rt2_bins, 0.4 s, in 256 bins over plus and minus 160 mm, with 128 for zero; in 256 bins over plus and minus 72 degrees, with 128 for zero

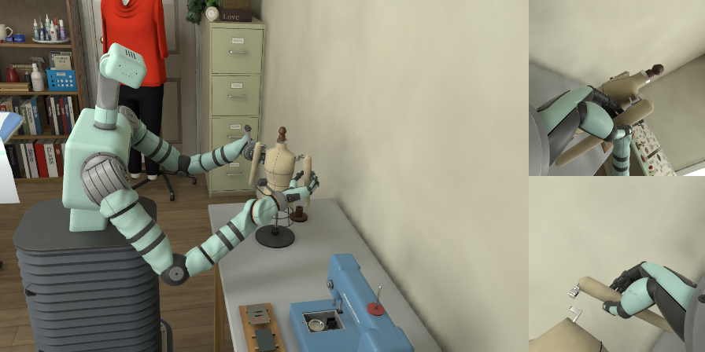R 660 -166 281, 51 78 36, 83 -56 2, 19, tips 13 23 104, 18 54 106, 4 54 105. L 531 -20 280, -47 -84 25, -84 52 16, 18, tips 14 -22 105, 18 -53 106, 4 -52 105. Base. Camera 235 -1340 860, 22 88 -43, 98 -21 6

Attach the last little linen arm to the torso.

0 128 128 128 128 128 128 243 128 128 128 128 128 128 128 128 128 128 127 126 128 128 128 244 128 128 128 128 128 128 128 128 128 128 128 128
